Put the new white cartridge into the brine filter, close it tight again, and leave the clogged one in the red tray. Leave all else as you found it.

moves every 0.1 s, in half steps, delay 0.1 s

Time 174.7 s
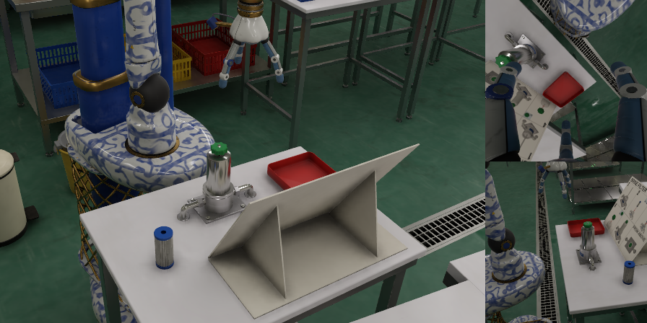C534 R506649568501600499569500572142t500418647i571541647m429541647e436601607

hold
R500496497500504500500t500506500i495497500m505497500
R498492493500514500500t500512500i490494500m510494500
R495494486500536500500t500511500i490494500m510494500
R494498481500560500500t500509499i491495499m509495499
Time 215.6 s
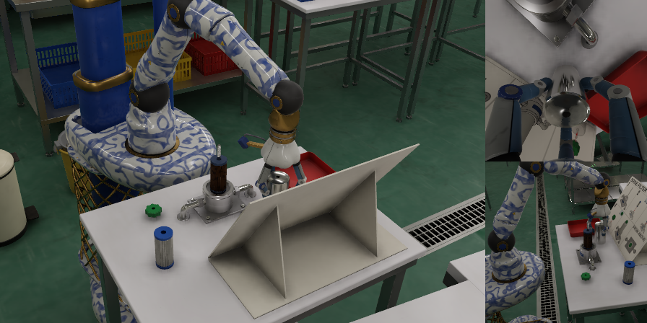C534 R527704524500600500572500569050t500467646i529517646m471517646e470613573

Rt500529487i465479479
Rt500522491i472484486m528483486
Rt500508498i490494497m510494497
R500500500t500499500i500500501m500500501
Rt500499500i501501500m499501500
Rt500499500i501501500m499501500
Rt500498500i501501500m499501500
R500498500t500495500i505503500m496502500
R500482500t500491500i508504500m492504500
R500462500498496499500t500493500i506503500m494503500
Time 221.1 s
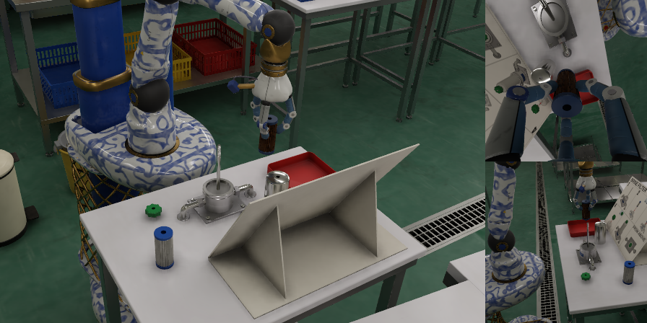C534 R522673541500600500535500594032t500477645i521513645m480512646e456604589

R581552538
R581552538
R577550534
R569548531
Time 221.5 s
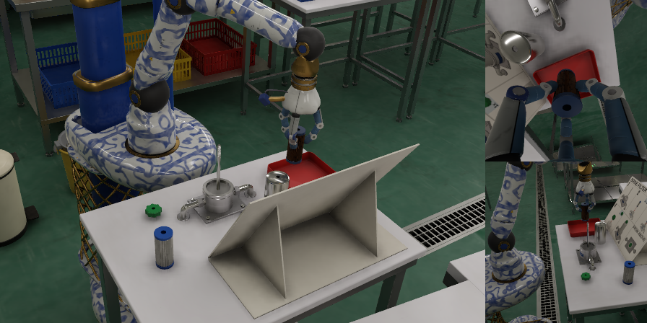C534 R542686550500600500535500594032t500477645i521513645m480512646e470609582

R551540523
R530530513
R514516505
R504504501500500500500
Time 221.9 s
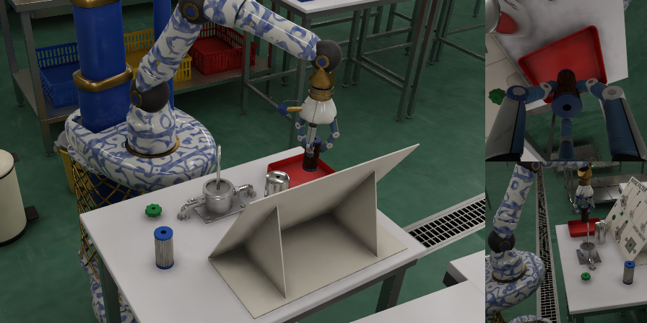C534 R550692553500600500535500594032t500477645i521513645m480512646e476612581

hold
R498500499
R498502499
R500516500
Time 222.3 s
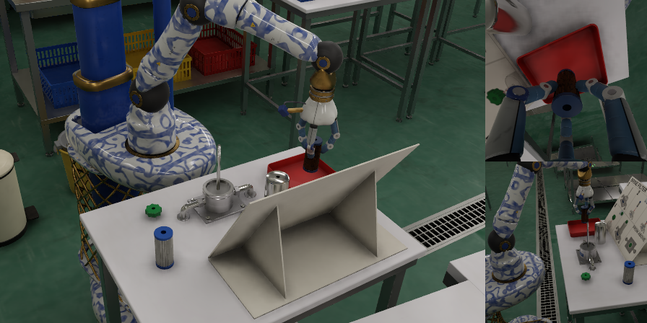C534 R550693553500600500535500594032t500477645i521513645m480512646e476613581

R500534500
R500546500
R497548500
R499534502
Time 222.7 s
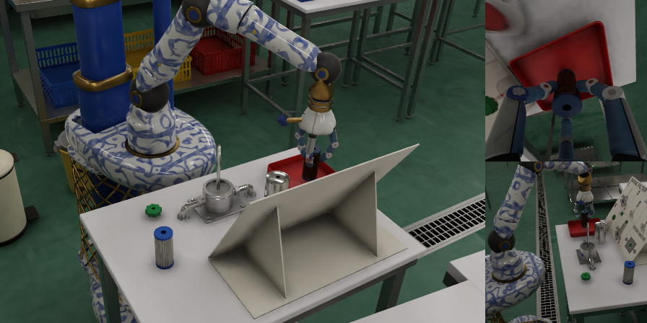C534 R551701553500600500535500594032t500477645i521513645m480512646e478614580

R500518500
R500508500
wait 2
Rt500514494i481489491m519489490
R500502500t500501500i499500500m501500500
Rt500499500i501500500m499500500
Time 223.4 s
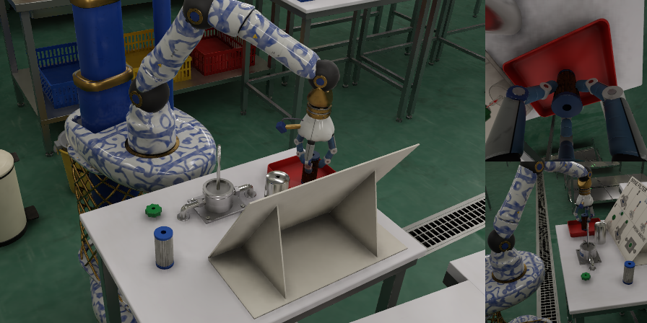C534 R550704553500600500535500594034t500476646i522513646m479512646e479615579

Rt500499500i501501500m499501500
Rt500498500i501500500m499501500
R500498500t500498500i501501500m499501500
R500482500t500491500i507504500m492504500
R500462500t500497500i503502500m496502500
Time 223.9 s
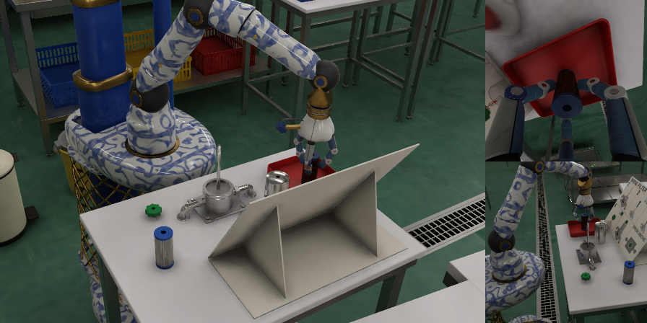C534 R550704553500600500535500594039t500473646i525514646m477514646e478614579

R500440497t500495500i505502500m494503500
R496428492t500497500
R485436476m497501501
R474450458
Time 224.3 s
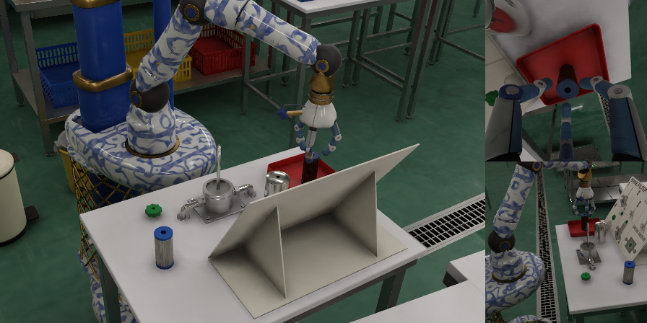C534 R550692553500600500535500594051t500467646i529517646m471517646e476613580

R459466437
R446478422
R435488417
R432496417
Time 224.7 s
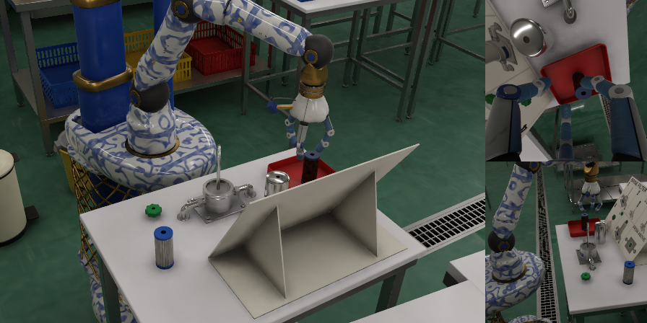C534 R541684540500600500535500594054t500465646i530517646m470517647e471611578

R429502418
R428504419
R426506422
R423506423
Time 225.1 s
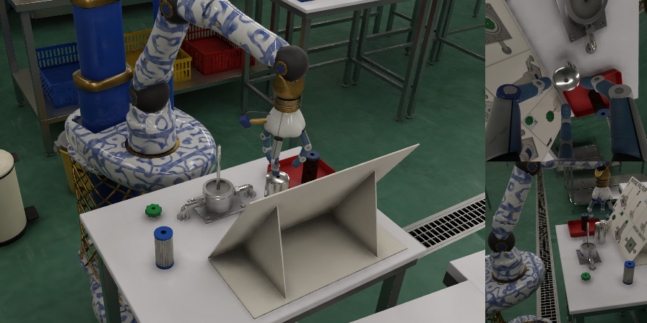C534 R525684522500600500535500594054t500465646i530517646m470517647e465610574

R422506424
R419506428
R418508429
R418506432
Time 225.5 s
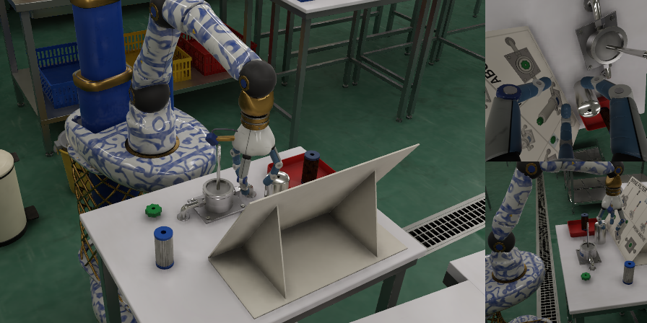C534 R508685505500600500535500594054t500465646i530517646m470517647e460611569

R414506434
R413506436
R412504437498500499500
R411506442
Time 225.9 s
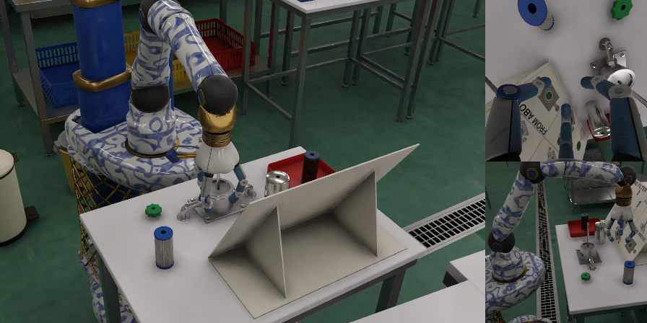C534 R489687490500600500535500594054t500465646i530517646m470517647e455614562

R414506448
R422506454
R442510467
R462512481
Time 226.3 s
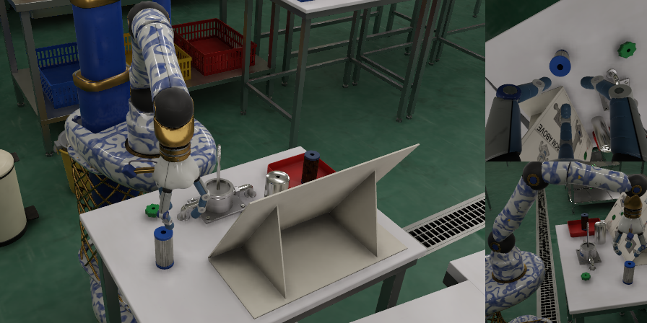C534 R468688477501600500535500594054t500465646i530517646m470517647e448617555

R482506491
hold
hold
hold
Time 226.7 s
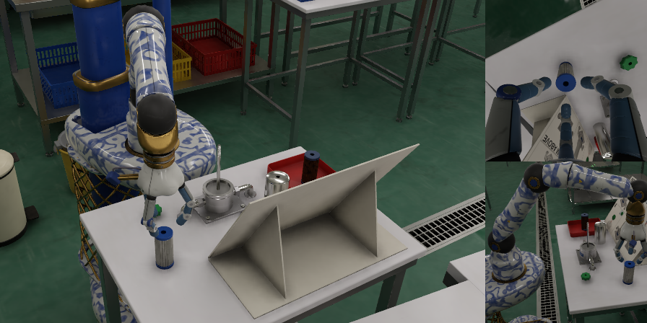C534 R465690476500600500535500594054t500465646i530517646m470517647e447618554

hold
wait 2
R500516500
R500536500e508504496
R498550499
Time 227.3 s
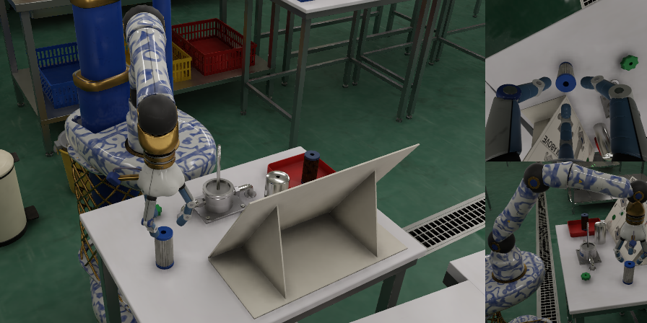C534 R465692476500600500535500594054t500465646i530517646m470517647e448618554

R501556498t500502501i498500501m503499500
R500548500t500502500i496498500m505497499
R502532501t500511497i486492495m515491494
R500518500t500504500i497498500m504498500
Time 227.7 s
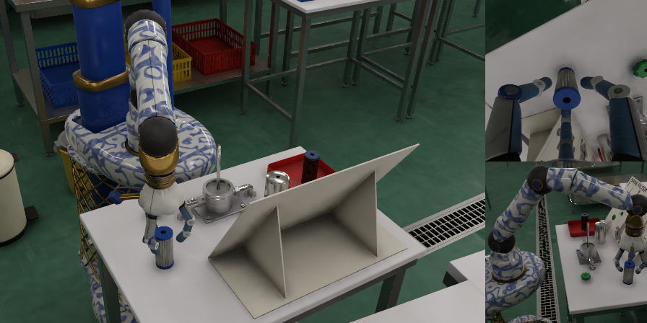C534 R465703475500600500535500594049t500467646i528516646m473516646e448620552

Rt500507501i498499501m502499501
R499502502t500502500i497498500m503499500
Rt500516493i479488490m521488490
Rt500526486i466481478m533481478
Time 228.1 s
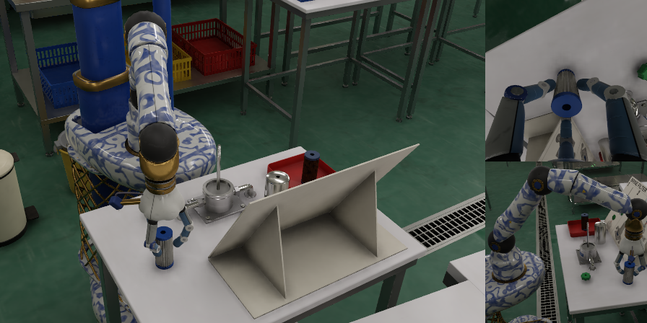C534 R465705475500600500535500594036t500474646i523513646m478513646e448620552

Rt500528485i465481476m534480476
Rt500527486
Ri466481477
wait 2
R500482500
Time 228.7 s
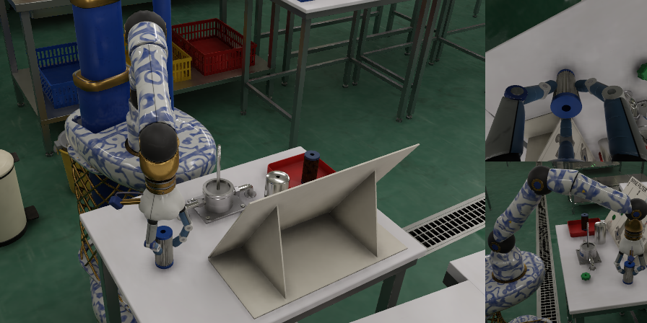C534 R465705475500600500535500594032t500476645i521512645m480511645e448620552

R503462502
R511446518
R521436533
R531432548
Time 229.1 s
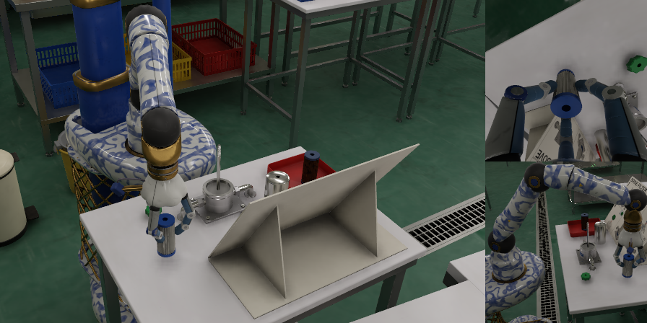C534 R466696478500600500535500594032t500476645i521512645m480511645e448618554

R540432560
R544434568
R545436571
R546438569
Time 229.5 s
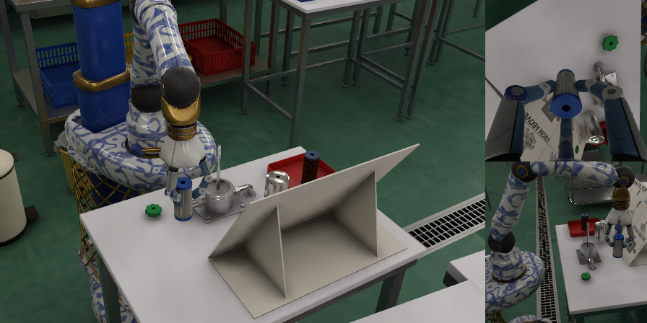C534 R475681492500600499535501594032t500476645i521512645m480511645e449610567

R548438570
R548436570
R545438571
R541442565
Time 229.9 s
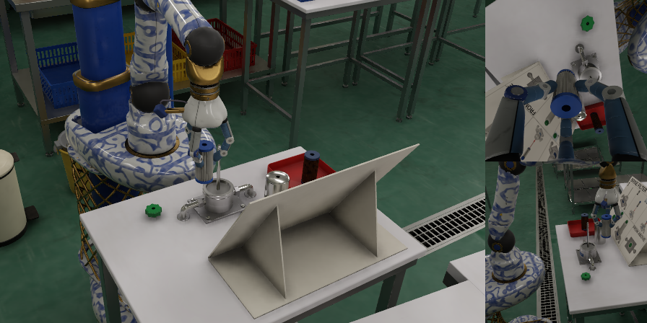C534 R485667507500600499535501594032t500476645i521512645m480511645e449605579

R539450559
R531466545
R522480531
R511490516
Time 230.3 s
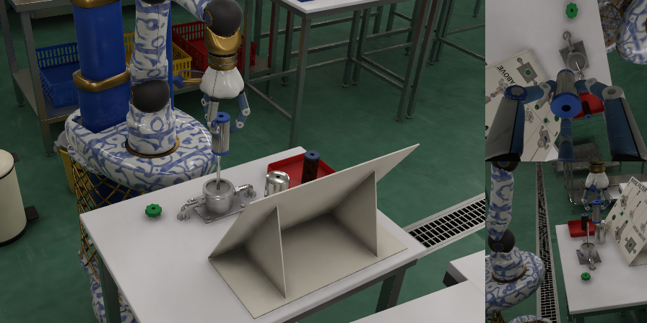C534 R493658519500600499535501594032t500476645i521512645m480511645e449603586

hold
hold
R500500500
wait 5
R495500514
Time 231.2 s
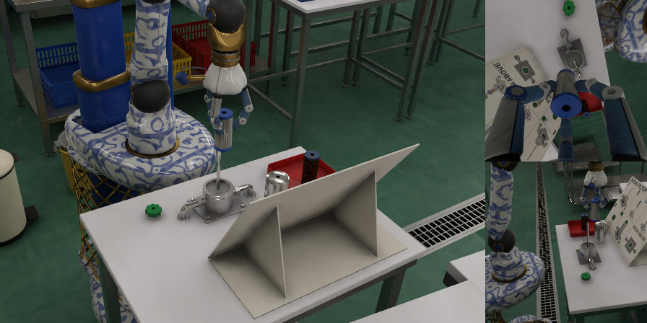C534 R494657520500600500535500594032t500476645i521512645m480511645e449603587

R493502527m533480476
R491504533
R490506530
R493508520
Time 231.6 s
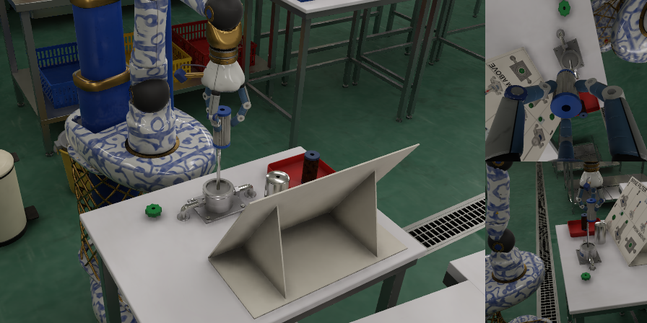C534 R492658525501600499535500594032t500475645i521512645m480511645e447602592

R497512510
R500512503502500501500
R500508500
R500508500
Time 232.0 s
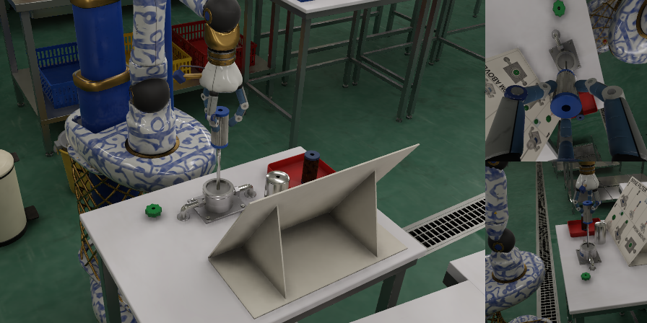C534 R491661528500600500535500594032t500475645i521512645m480511645e446601594

R500508500
R500504500
hold
hold
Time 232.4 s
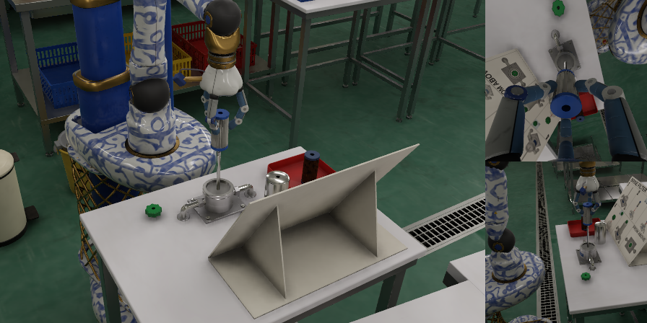C534 R491662528500600500535500594032t500475645i521512645m480511645e446601594

R500518500
R500540500
R498560499
R497574500
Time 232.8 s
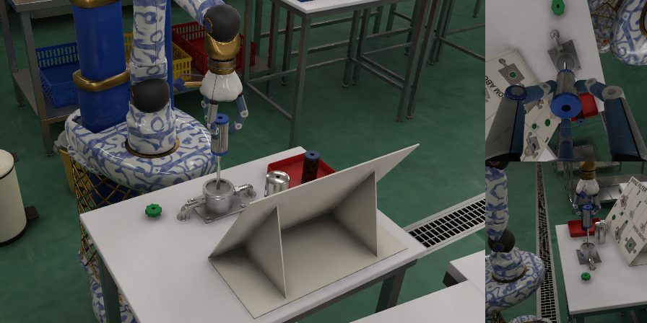C534 R492666528500600500535500594032t500475645i521512645m480511645e446601594

R500582500
R502582501t500526487i467480477m533479476
R499572502
R499556502
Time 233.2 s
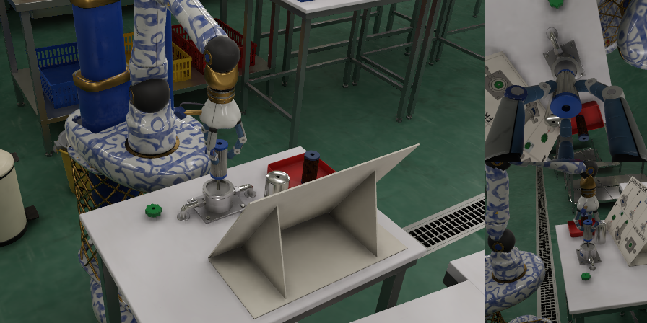C534 R492686527500600501535499594032t500475645i521511645m480511645e448602591

R500536500
R500518500
R500506500
hold
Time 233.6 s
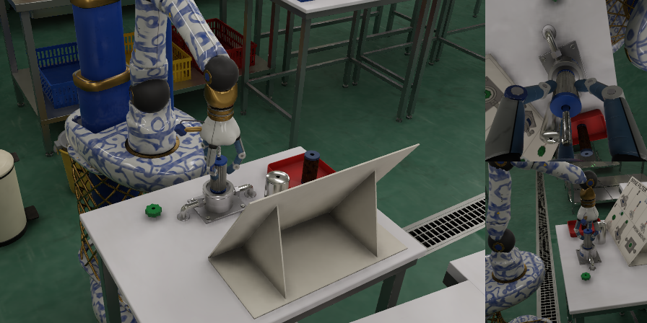C534 R491693527500600500535500594032t500475645i521511645m480511645e448602589

hold
Rt500514495i482489491m518489491
R500502500t500500499i499500500m501500500
Rt500499500i501500500m499500500
Rt500499500i501501500m499500500
Rt500499500i501501500m499500500
R500498500t500498500i501501500m498501500
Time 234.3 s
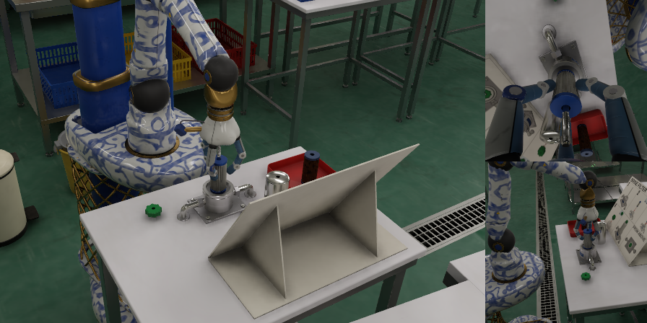C534 R491693527500600500535500594037t500473645i523512646m478512646e448602589

R500482500500498500500t500490500i508505500m490506500
R500464500500496500500t500484501i513508501m485510501
R500450500500492500500t500487501i512508501
R504446498500488500500
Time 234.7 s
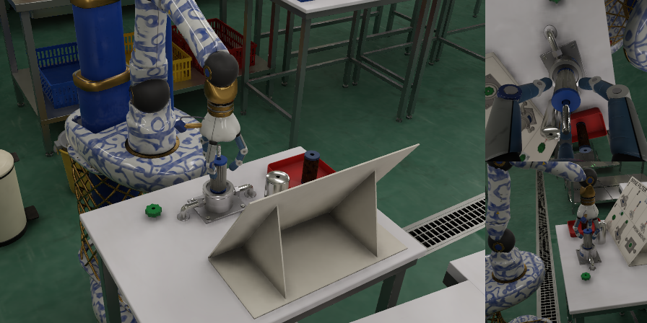C534 R491688528500600500533500594060t500461646i532518646m467518646e447602592

R520452497500486500500i504503500
R541460495500484500500t500499500
R565472493500484500500
R582484491500486500500
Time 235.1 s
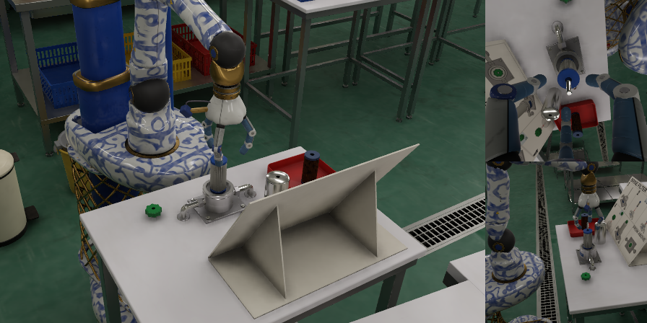C534 R496679527500600500524500597071t500457646i538522647m462522647e448602591

R589500491500486500500
R590514492501486498500
R583526492501486498500
R570536492498488499500
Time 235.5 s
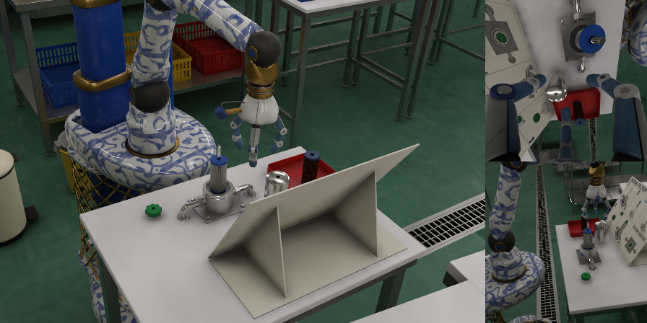C534 R515678525500600500513500599071t500456646i538522646m462522647e457606580

R548538496498492499500
R526532499500496497500
R511518498
hold
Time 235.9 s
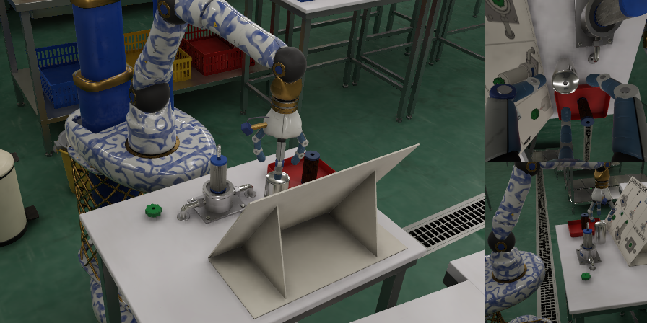C534 R527686524500600500506500600071t500456646i538522646m462522647e464611574

hold
R497500500
hold
hold
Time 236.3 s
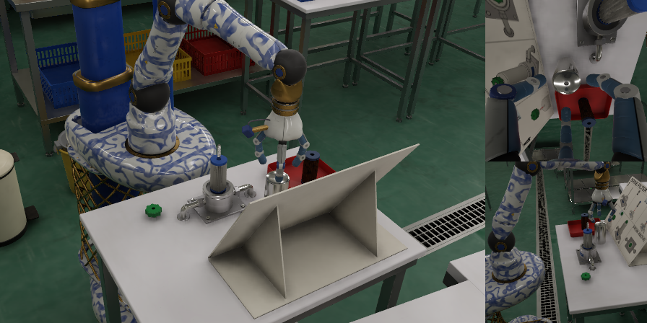C534 R527686524500600500506500600071t500456646i538522646m462522647e464610574

hold
R500518500
R497540500
R497556500
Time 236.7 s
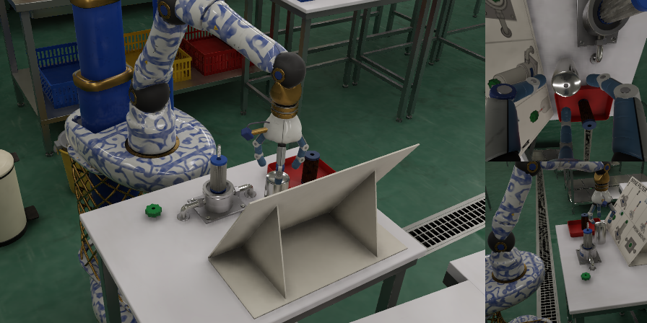C534 R527689524500600500506500600071t500456646i538522646m462522647e464610573

R500562500t500503500i498499500m502499500
R500554500t500504499i495497499m505497499
R500538500t500511498i485492497m515492497
R499520502t500503500i497498500m503498500
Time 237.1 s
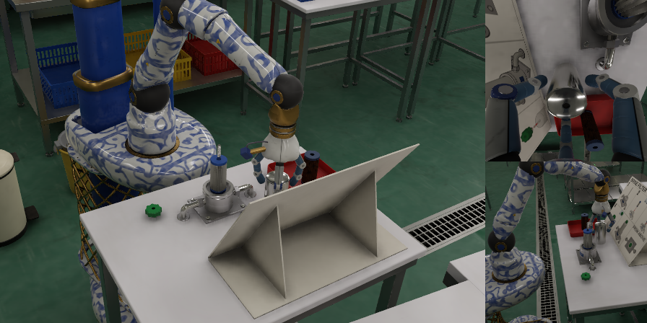C534 R527702524500600500506500600060t500461646i533519646m468519646e466612571

R500506500t500503501i497498501m503498501
Rt500503500i495497499m506497499
Rt500517495i478488492m522487492
Rt500527489i466481482m534480482
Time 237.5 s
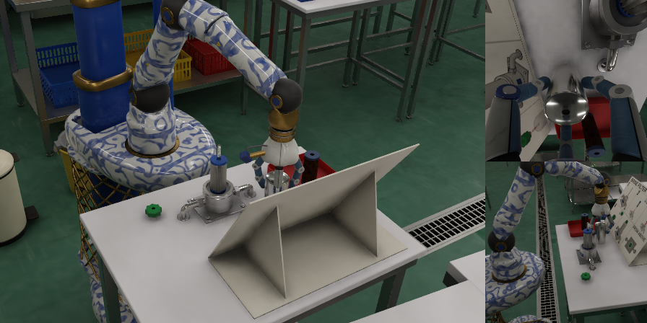C534 R527703524500600500506500600052t500465646i529516646m471517646e466613570

Rt500529487i464480479m536479478
Rm536480479
Rt500528488
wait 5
R499496502
hold
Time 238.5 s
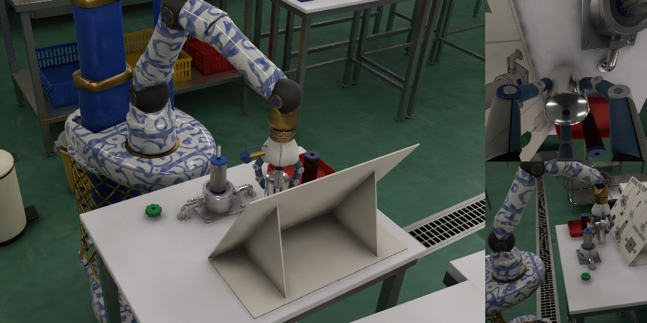C534 R527703524500600500506500600051t500466645i529516645m471516646e466613570

hold
hold
R500486500
R499472502500502500500
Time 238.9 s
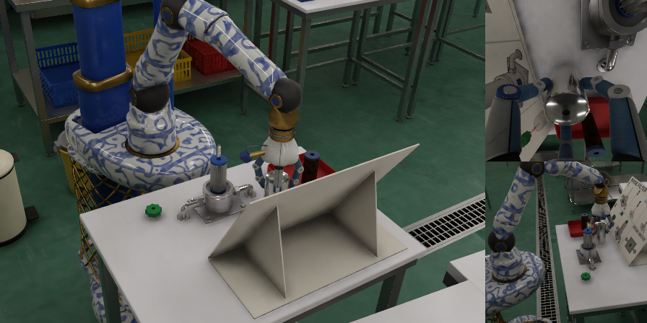C534 R526702524500600500506500600051t500467645i529516645m471516646e466612571

R493458502500506500500
R484446505500510500500
R474430505500512500500
R469414505500514500500
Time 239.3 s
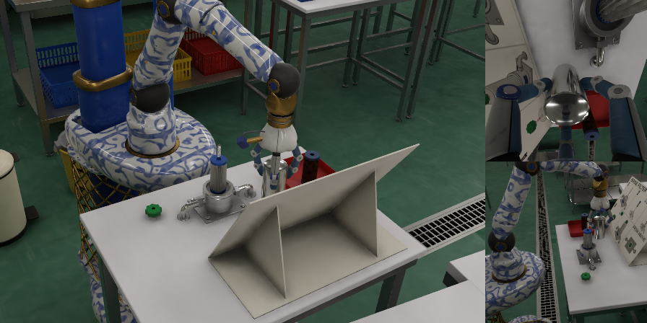C534 R524693525501600500512500599051t500467645i529516645m471516646e464610574

R463406503502514501500
R458404503502512501500
R453406503502512501500
R448410503502512501500
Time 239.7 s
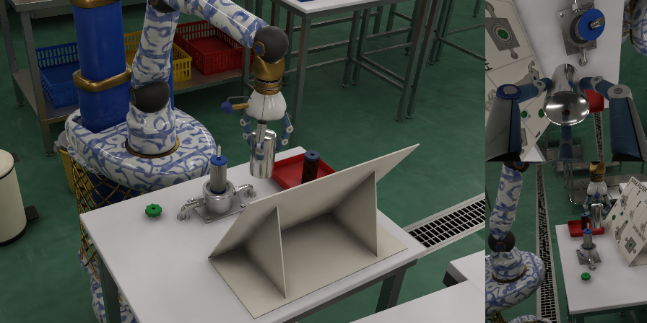C534 R514670526501600500523500597051t500467645i529516645m471516646e456605582

R442420502499512502500t500527489m536481479
R436434502499512502500
R435454504502512501500
R435476504502512501500
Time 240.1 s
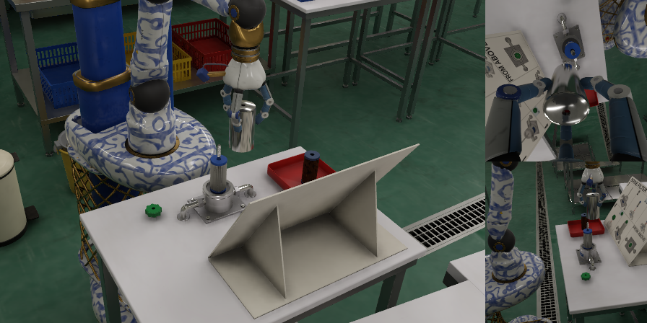C534 R500656527501600499532500595051t500467645i529516645m471517646e449603590

R446494502
R460502503
R479502502
hold
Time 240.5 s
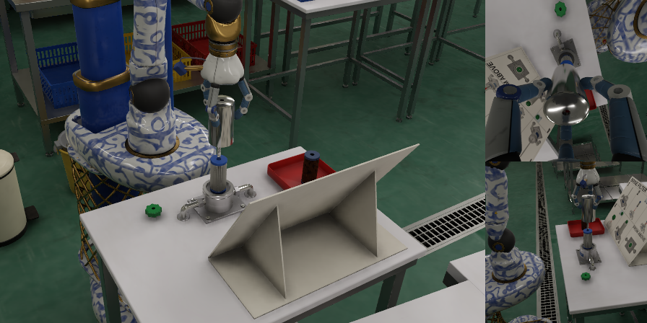C534 R491655527500600500535500594051t500467645i529516645m471517646e446602594

hold
hold
hold
R500498500500502500500
R500510500
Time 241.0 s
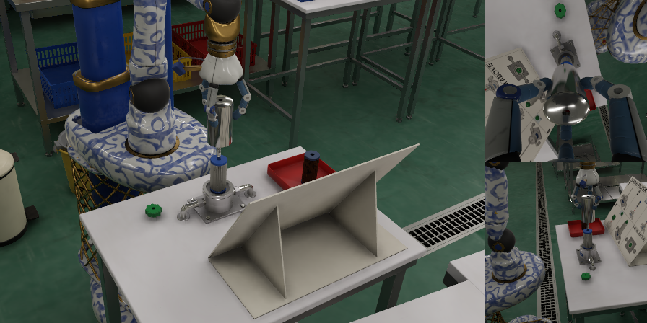C534 R491655527500600500535500594051t500467645i529516645m471517646e446601594

R500528500i464481479
R500546500501500498500
R499562502
R499572502
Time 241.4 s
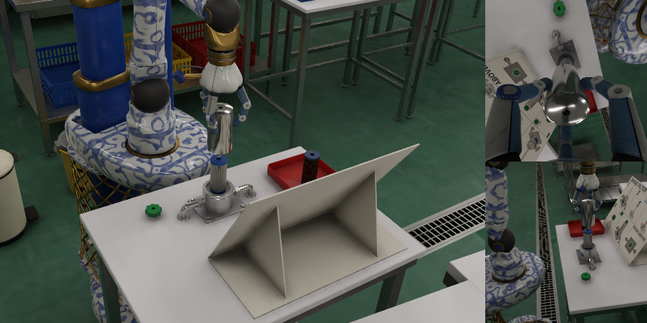C534 R491664527501600500535499594051t500467645i529516645m471517646e446601594

R500574500
R500566500
R499550502
R499530502
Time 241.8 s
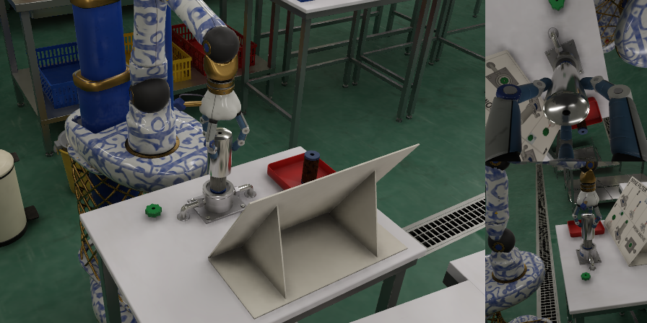C534 R491680527501600501535499594050t500467645i529516645m471517646e447602593

hold
hold
hold
R500498500
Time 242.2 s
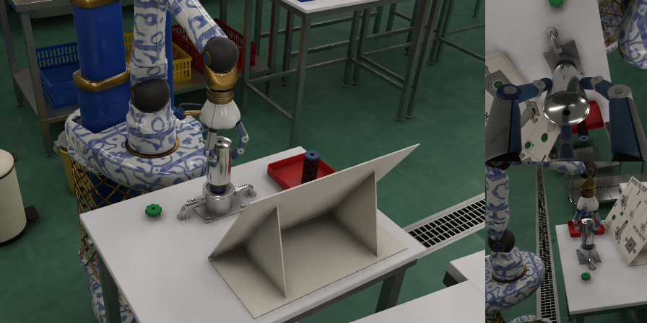C534 R491682527501600500535499594050t500467645i529516645m471517646e447602592

hold
Ri464482479m537481478
R500500500
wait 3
R500500500
R500504500
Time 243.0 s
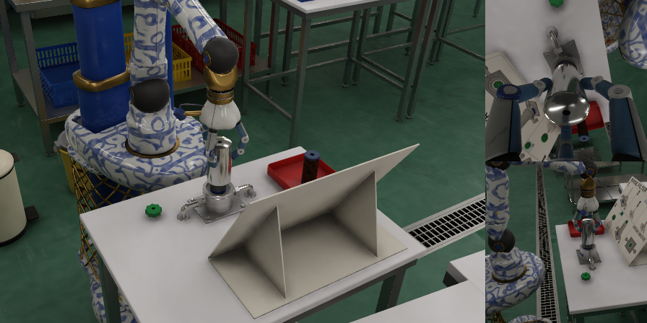C534 R492683527501600500535499594050t500467645i529517645m471517646e447602592

R500508500
R499508502
R500508500
R500508500
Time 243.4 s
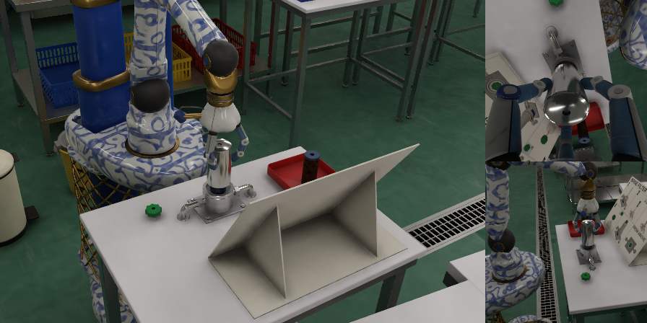C534 R491685527501600500535499594050t500467645i529517645m471517646e447602592

R500508500
R500508500
R500510500
R500510500
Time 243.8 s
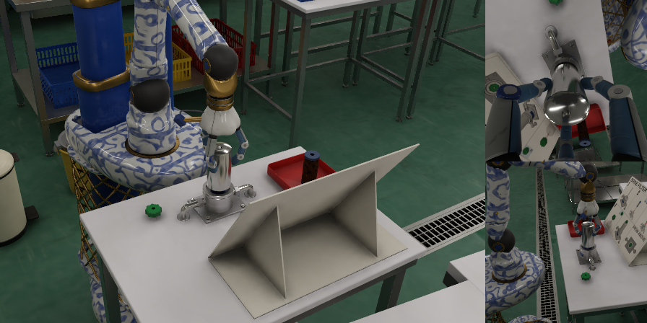C534 R492687527501600500535499594050t500467645i529517645m471517646e447602591

R500508500
R499508502
R499508502
R500508500
